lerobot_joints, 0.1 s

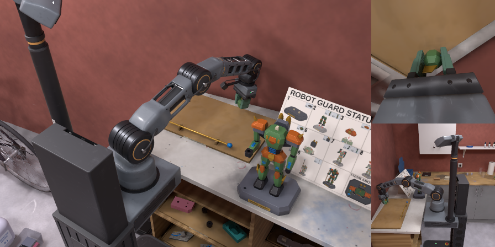R joints 11 65 47 3 77 18, 645 -105 67, -14 8 -99, 49 87 0, 33. Torso joints 580. Base. Camera -615 -714 1121, 62 45 -64, 56 -83 -4
{"j1.pos": 11.1, "j2.pos": 64.9, "j3.pos": 47.1, "j4.pos": 2.8, "j5.pos": 77.0, "j6.pos": 17.7, "grip.pos": 35, "t1.pos": 580.3, "forward.pos": 0.0, "left.pos": 0.0, "turn_left.pos": 0.0}

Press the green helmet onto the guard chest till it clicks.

{"j1.pos": 11.9, "j2.pos": 60.6, "j3.pos": 51.7, "j4.pos": 2.7, "j5.pos": 76.6, "j6.pos": 12.9, "grip.pos": 24, "t1.pos": 580.4, "forward.pos": 0.1, "left.pos": 0.0, "turn_left.pos": 0.0}
